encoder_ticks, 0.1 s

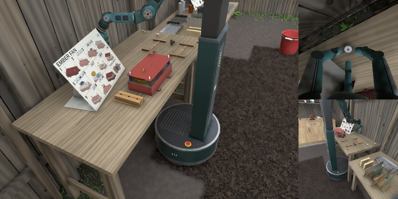R joints -17 27 63 14 -52 158, 567 173 875, 0 0 -100, -83 -56 0, 41, tips 0 -29 153, 25 14 153, -25 15 153. Torso joints 795. Base. Camera -366 1185 1543, 39 -66 -64, -88 -47 -6
1851,2357,2762,2204,1457,3850,41,0,-29,153,25,14,153,-25,15,153,795,0,0,2048

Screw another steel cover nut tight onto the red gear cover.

1851,2362,2725,2212,1486,3837,41,0,-29,153,25,15,153,-26,14,153,795,0,0,2048
